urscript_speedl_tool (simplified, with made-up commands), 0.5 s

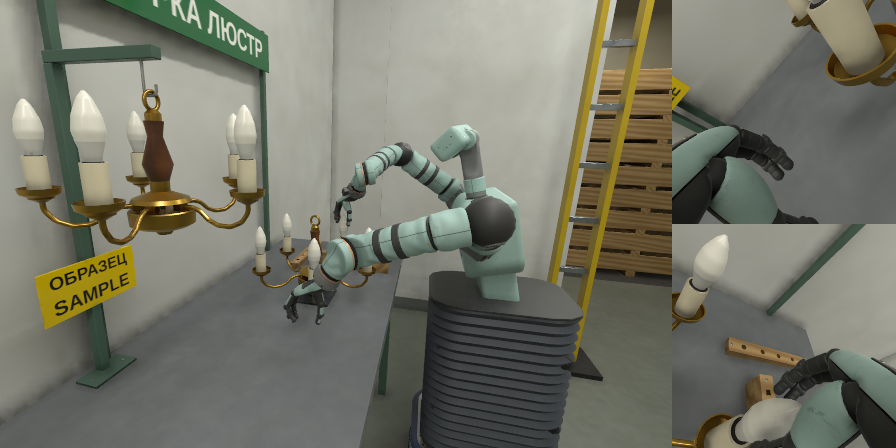R 32 276 1164, 0 100 0, -55 0 83, 44, tips 12 11 104, 20 67 105, 5 68 105. L -62 413 730, 0 100 0, 97 0 -26, 45, tips 12 -10 104, 20 -68 105, 6 -68 105. Base. Camera 498, 0 24 97, 100 -2 0

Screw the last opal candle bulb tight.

right: speedl(in_tool([-0.073, 0.046, -0.121, 0.00, 0.00, -0.24]), a=5)
right: rq_move(110)
right: set_thumb([0.000, 0.000, 0.000])
right: set_index([0.000, 0.000, 0.000])
right: set_middle([0.000, 0.000, 0.000])
left: speedl(in_tool([0.000, 0.001, 0.000, 0.00, 0.00, 0.00]), a=5)
left: rq_move(112)
left: set_thumb([0.000, 0.000, 0.000])
left: set_index([0.000, 0.000, 0.000])
left: set_middle([0.000, 0.000, 0.000])
set_base([0.000, 0.000, 0.000])
